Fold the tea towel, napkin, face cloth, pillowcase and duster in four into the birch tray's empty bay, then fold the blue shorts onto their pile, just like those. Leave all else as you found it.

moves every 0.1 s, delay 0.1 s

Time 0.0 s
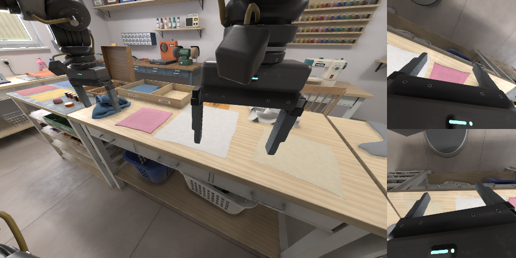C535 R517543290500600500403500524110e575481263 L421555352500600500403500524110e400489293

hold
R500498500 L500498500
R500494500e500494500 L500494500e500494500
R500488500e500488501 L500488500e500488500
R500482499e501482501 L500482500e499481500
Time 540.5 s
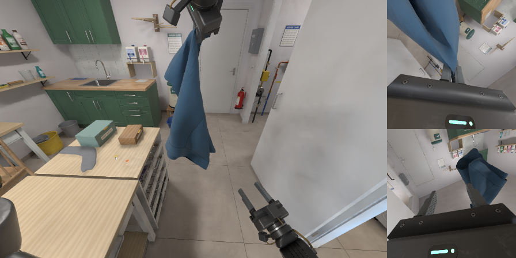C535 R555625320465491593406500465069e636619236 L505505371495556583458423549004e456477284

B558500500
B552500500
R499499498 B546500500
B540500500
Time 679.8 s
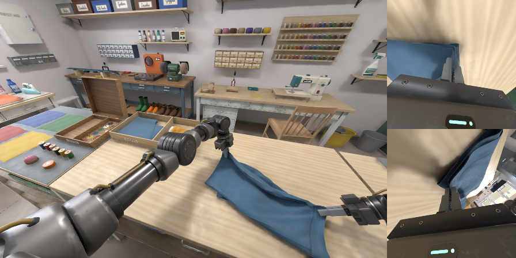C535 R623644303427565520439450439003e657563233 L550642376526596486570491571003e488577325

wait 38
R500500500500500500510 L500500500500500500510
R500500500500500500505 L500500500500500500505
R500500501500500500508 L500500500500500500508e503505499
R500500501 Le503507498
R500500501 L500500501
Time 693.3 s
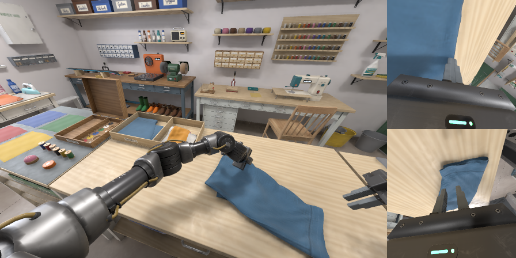C535 R631618300459590512454491411022e656544230 L578644365556575535548436560000e477592327

L514497483497507496500
L514498482497507496500
L515497482497508496500
L513496484497507496500
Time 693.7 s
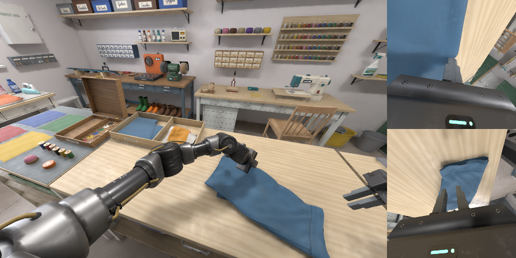C535 R631618300459590512454491411022e656544230 L582643359562573527550436558000e478592326

L506491491
L498484499499500499500
L493479505500498500500
L492479505500497500500
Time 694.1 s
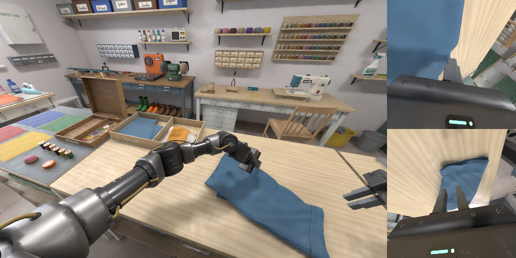C535 R631618300459590512454491411022e656544230 L584639356566572523551436558000e478591327

L493479504
L494479504500498500500
L494480505500497500500
L493480505500497500500
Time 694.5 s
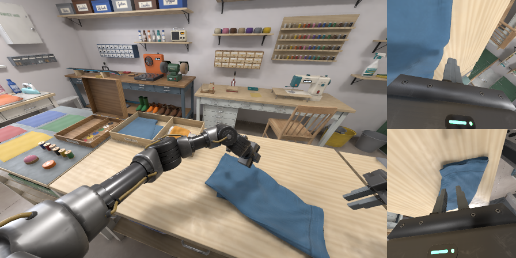C535 R631618300459590512454491411022e656544230 L582631358565572525549436559000e476587329

L493479505500497500500
L494480504
L496487502
hold
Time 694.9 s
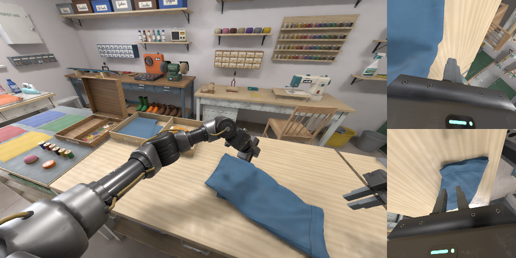C535 R631618300459590512454491411022e656544230 L579623360564572527547436561000e475583331

hold
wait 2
B500500499
B500500492
B500500479
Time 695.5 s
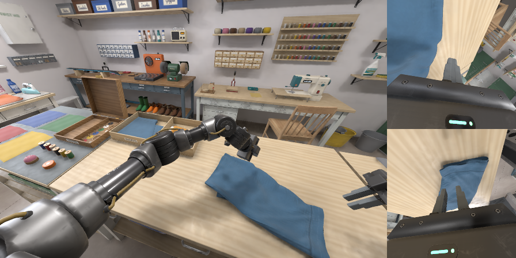C535 R631618300459590512454491411022e656544230 L579622360564572527547436561000e474582331

L501500499 B500500462
R502500497 B500500448
L503499498 B500500437
B500500430
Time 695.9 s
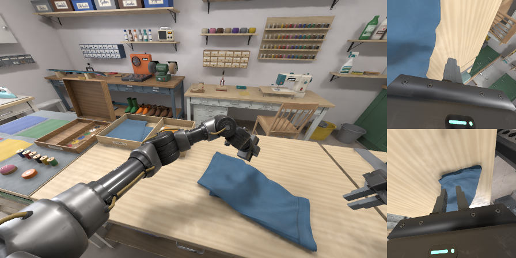C535 R631618300459590512454491411022e656544229 L579623360564572527547436561000e475582330

L501499499 B500500426
B500500426
B500500429
B500500436
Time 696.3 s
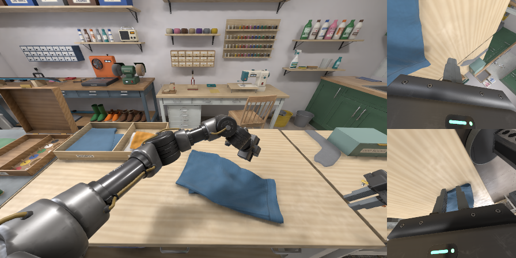C535 R631618299459590512454491411022e656544229 L580622360564572527547436561000e475582331

L499500500 B500500446
B500500458
L497500501 B500500473
R498499501 B500500488
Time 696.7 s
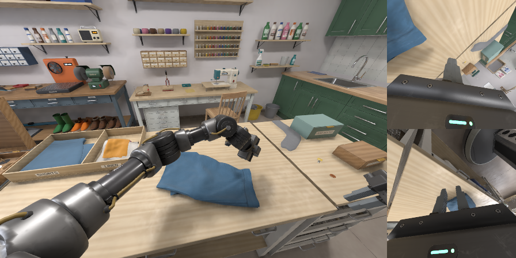C535 R631618300459590512454491411022e656544229 L579622360564572527547436561000e474582331

R498499502 L497500502
hold
R499500501
hold
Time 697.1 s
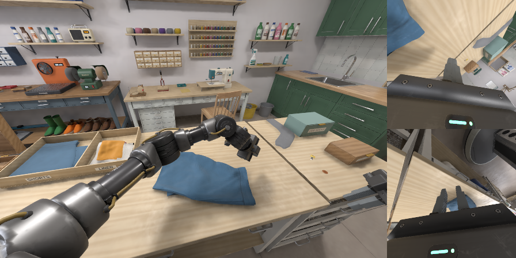C535 R631618300459590512454491411022e656544229 L579623360564572527547436561000e475582331

hold
hold
hold
hold
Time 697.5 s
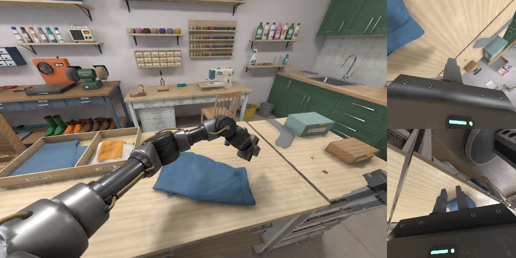C535 R631618300459590512454491411022e656544230 L579622360564572527547436561000e474582331

hold
hold
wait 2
R486503505501495499497 L481502503498494499500
R473506510503489497500 L462504507495487499500
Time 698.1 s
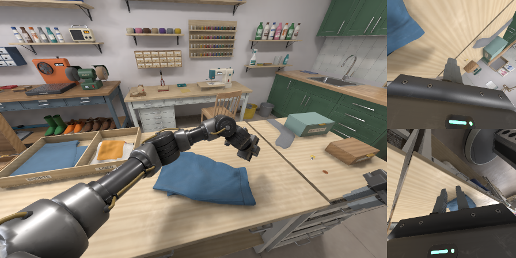C535 R631618300459590512455491411022e656544230 L579622360564572527546436561000e473583331

R465508513504486496500 L450506510493483499500
R464508513504486496497 L449506510493483499500
R465509512504486496500 L450506509493483499500
R467509511503486497500 L452507508493483499500
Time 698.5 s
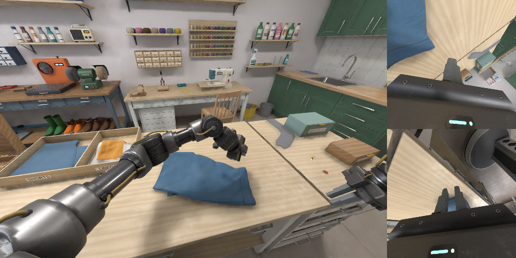C535 R619621304461592509469497405016e655543237 L563624363559573534533440573000e462588334

R467508512503486497500e489493528 L452507508494483499500
R466508513504486497496e487493529 L451507509494484499500e465499505
R465508513504486496500 L450506509493484499500e463485508
R465508512504486496500 L451505509493483499500e462476509
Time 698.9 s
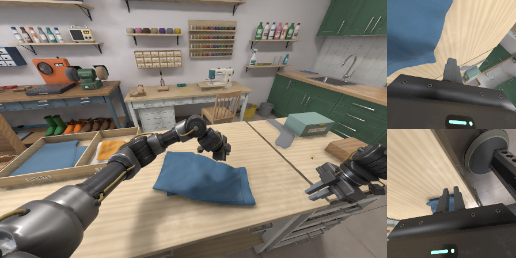C535 R606624310464593506489502401012e650541248 L543627367552576540513447583000e448591335

R466508512504486497500 L451506508493483499500e463475507
R466509512504486497497 L451506509493483499500e464478504
R466509512504486496500 L451506509493483499500e466479502
R466508513504486496500 L451506509493484499500e467481500
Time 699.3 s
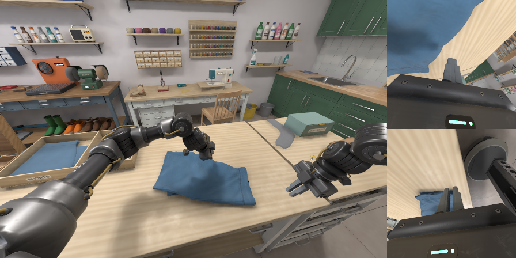C535 R592628315468595504508507401008e644540261 L524629371543579544492455589000e433582338

R466508512504486496500 L451507508493484499500e467482499
R466508513504486497500 L451506508493483499500e469485497
R466508512503486497500 L452505509494483499500e471489495
R467508512503486497492 L452506509494483499500e470485495
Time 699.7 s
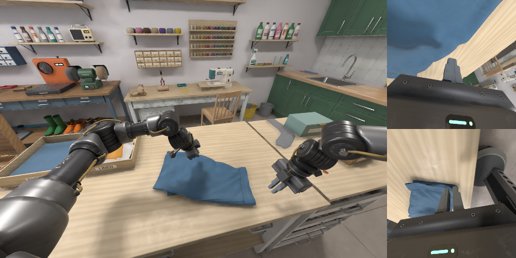C535 R579631320472596503528511405008e635539273 L505632374535582545471463588000e420575338

R467508512504487496500 L452507509493484499500e471486494
R466508512504486496500 L451506508493484499500e473493492
R465508513504486497500 L452505508493484499500e474496491
R468508512503487497500 L454506508494484500500e476492492
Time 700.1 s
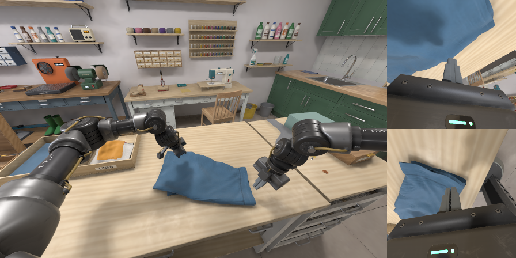C535 R565634325477597503546514412000e623539285 L485634378525586545451472582000e408571335

R479505508502492498500 L470503506496490500500e485490495
L488501502e494494498
R501501499501500500500 Le499499500
hold
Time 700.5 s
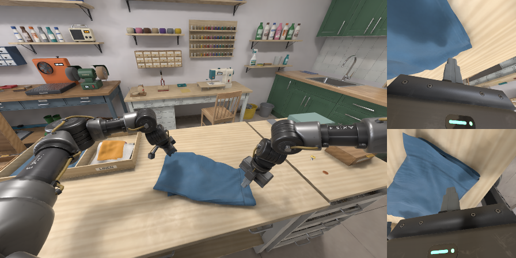C535 R557637328480598503557514419000e614540292 L473636380520588543439477576000e402569333

L501500499500500500500
R499502500 L500503500
R499508500 L499509500
R500513500 L500513500
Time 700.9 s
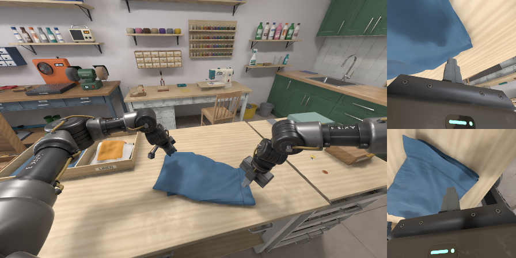C535 R557637328480598504557515419000e614540292 L473636380519588543439477576000e402569333

R501516500 L501515500
R501515500 L501515500
R500515500 L500515500
R499514500 L499515500
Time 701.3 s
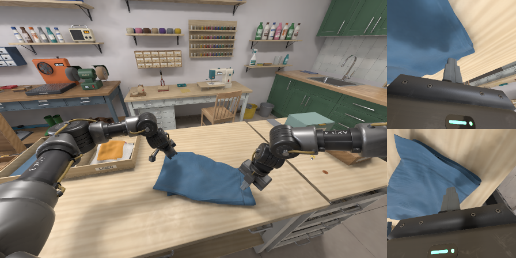C535 R557643328480598503557515419000e614544293 L473642380519588543439477576000e402573333

R500515500 L499515500
R500515500 L500515500
R500515500 L500515500
R498512497500502500500 L502512502501501501500
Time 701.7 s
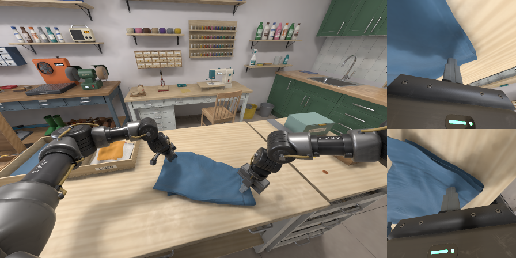C535 R557649328480598503557515419000e614549294 L473648381519588543439477576000e402576332

R495506494499505500500 L506506508501504502500
R492503490498507500500 L509502512502507503500
R490503489497508501500 L511502515502508503500e512495506
R490503489497509501500 L511502515502508503500e510496505
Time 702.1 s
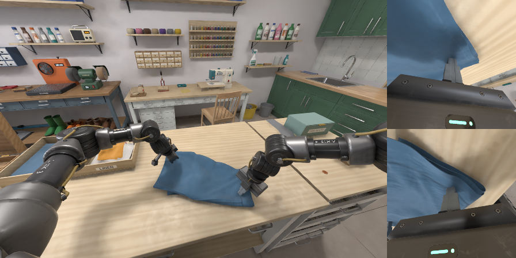C535 R555651327480598504553514416000e613551295 L475651383520588543443474578000e405578334

R490503488498509501500 L510502515502509503500
R489503488498509500500 L511502515502509503500
R489503488497509500500 L510502515503508503500
R489503489497509501500 L512502515503508503500
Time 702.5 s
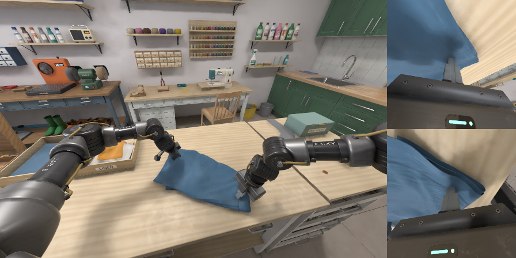C535 R551651322480598504541512409000e612552296 L479650390521588544455469584000e410577336

R490503490497510501500 L513502513502508504500
R490503491498509501500 L515502512502508504500
R490503490498509501500e494501503 L516502511503509503500
R489503490497509500500 L516502511503509503500
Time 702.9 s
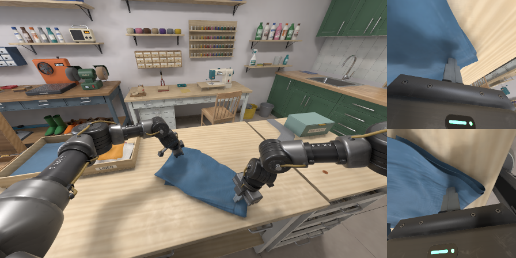C535 R547651319480598504529510405000e611553297 L484650394522587544466464587000e416576337

R489503491497509500500 L515502511502508503500
R489504491497509501500 L516502512502508503500
R490504491498509501500 L516502512502508503500
R492503492498507501500 L514502509502507503500
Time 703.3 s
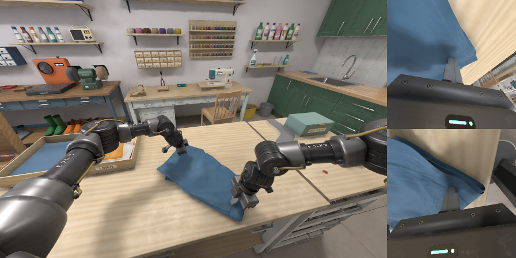C535 R543651316480598504518508402000e609553298 L490650398523587545476461589000e421575338

hold
R497504498
hold
R499503499
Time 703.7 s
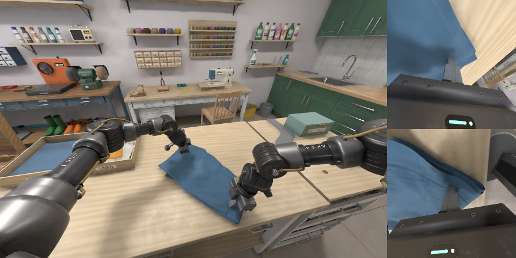C535 R541651314479598504512506401000e608553299 L493650400523586545483458589000e425575339

R499503499499501500500 L502502501
R496504497499503500500 L507502502501503501500
R493504495498506500500 L512502503502505502500
R492504493498507501500 L515502504502506502500
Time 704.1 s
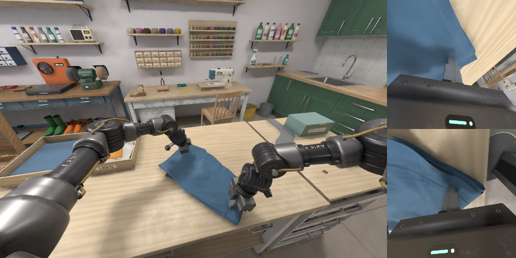C535 R541651314480598504510506401000e607553299 L494650400524586545484458589000e425575339

R492504492498507501500 L516502504501506502500
R492504492498507501500 L516502504502507502500
R491504493498507500500 L517502503502507503500
R491504493498507500500 L516502503502507503500e518495502
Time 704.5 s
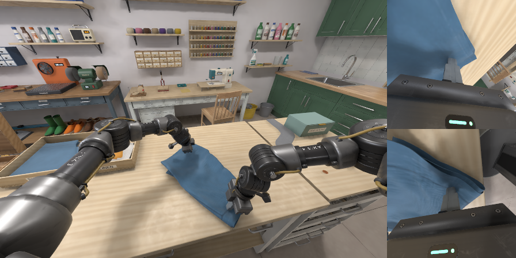C535 R538651311480598504501504400000e605554300 L499650401525586545493455589000e431575340

R490504492498507501500 L517502504502507502500
R491504493498508501500 L516502504502507502500
R491504493498508501500 L517502503502506502500
R491504493498507500500 L517502501502506503500
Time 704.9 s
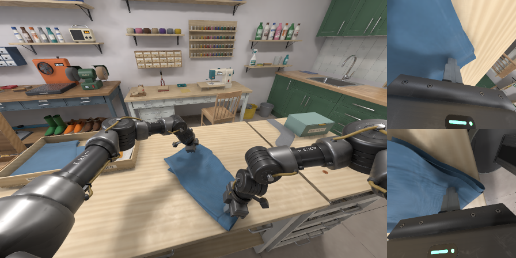C535 R534651309480598504489502401000e602555301 L506650403526585546504452588000e438573340

R491504492497507500500 L517502500502507503500
R491504493497507501500 L518502498502507503500
R491503493498507501500 L518502497502507502500
R491503493498507501500 L519502497502507502500
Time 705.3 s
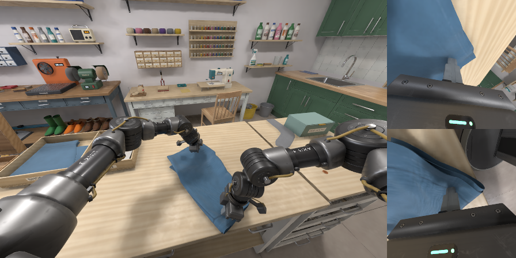C535 R531651306480598504480499402000e599556303 L513650402527585546513449585000e444573340

R491504493498507500500 L518502498502506502500
R491503493498507500500 L518502497502506503500
R491503493498508500500 L518502497502506503500
R491503493498508501500 L519502497501507503500
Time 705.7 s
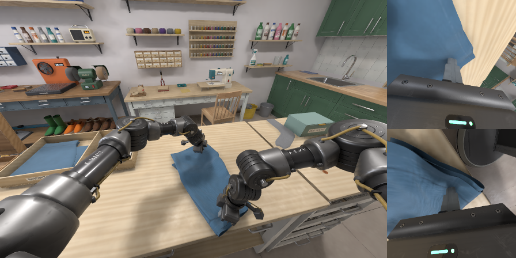C535 R527651304480598504470498404000e596557304 L519650401527584547522447582000e450573339

R491503493498507501500 L518502497501507502500
R491503493498507501500 L518502495502507502500
R491503493498507500500 L517502493502507502500
R491503493498507500500 L518502491502507503500
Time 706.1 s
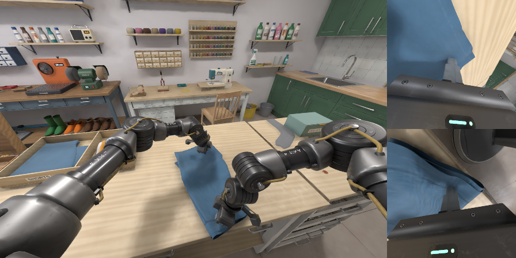C535 R524651302480598504461495408000e592557305 L526650400529584546531446578000e455573339

R492503493498507501500 L518502491502506503500
R492503493498507501500e490502503 L519502490502506503500
R492503494498507501500 L518502491502506502500
R491503494498507500500 L518502490502507502500
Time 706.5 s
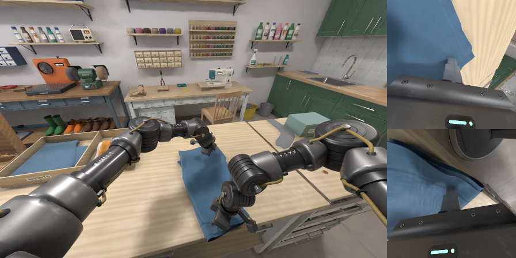C535 R521652299479598504453494412000e590558306 L531651397529584547539445574000e459573338

R491503493498508500500 L517503491502507502500
R491503493498507500500 L518503490502507503500
R492503494498507501500 L517502491502506503500
R495503496 L512502494501504502500
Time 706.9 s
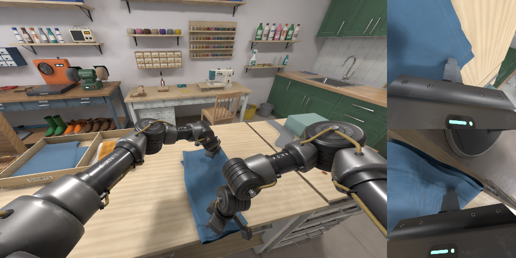C535 R518653297480598504445492417000e586560307 L538652393531583547547444568000e464574337

hold
R499503499499501500500
hold
hold
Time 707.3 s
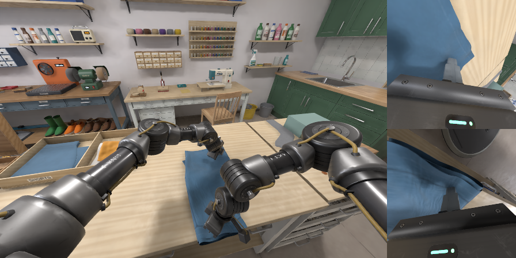C535 R516653296480598504441491420000e585560307 L541652392531583547550444566000e466574336

hold
R500495499 L500495500
R500487499 L500486500
R500480500 L500480500
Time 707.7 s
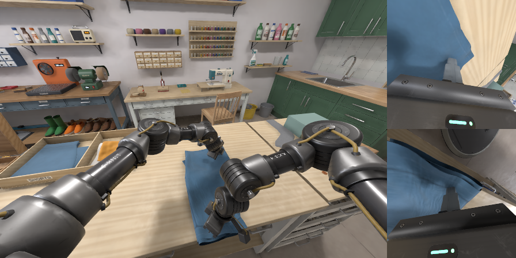C535 R516651296480598503441490420000e585558307 L541650391531583547550444566000e465572336

R500478500 L501478499
R500478499 L500478499
R502479501501499500510 L499478499500500499510
R510477510506497500509 L492477494498500496509
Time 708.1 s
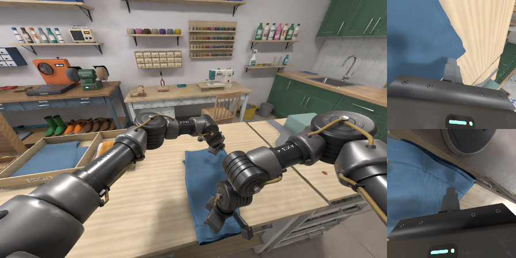C535 R516643296480598503441491420000e585553306 L541643392531583547550444566000e465568337

R519475519511495500513 L486475489497500492515
R526473524514494499500 L480474485497500490500
R527473524515494499508e528474486 L480474484497500489515
R527473525515494500500e529475483 L481473484496500489500e454491504
